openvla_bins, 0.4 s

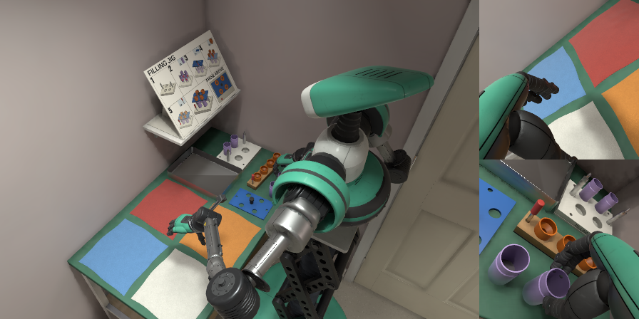R 197 73 1624, -1 72 69, -81 -41 41, 31, tips 15 23 124, 24 69 125, 7 68 125, -10 42 57, -22 41 52. L -178 268 1250, -1 71 70, 86 36 -36, 96, tips 15 12 123, 21 -106 124, 4 -106 125, -13 -107 122, -28 -104 102. Base. Camera 1273, 1 -71 -70

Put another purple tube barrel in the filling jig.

126 101 108 128 128 128 43 128 128 128 128 128 128 128 128 128 128 128 128 128 128 128 128 128 128 128 128 128 255 128 128 128 128 128 128 128 128 128 128 128 128 128 128 128 128 128 128
